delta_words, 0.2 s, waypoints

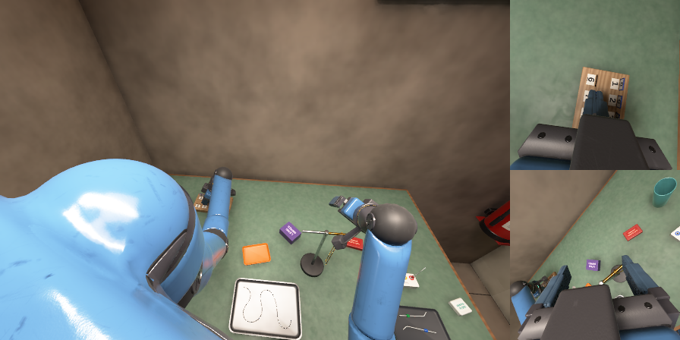R 272 505 352, 10 77 63, 76 36 -55, 94. L -242 797 626, -50 86 8, 15 0 99, 1. Base. Camera 846, 0 68 73, 100 0 0

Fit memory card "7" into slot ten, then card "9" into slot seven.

R right 0 L down 6 close 1 B500500500
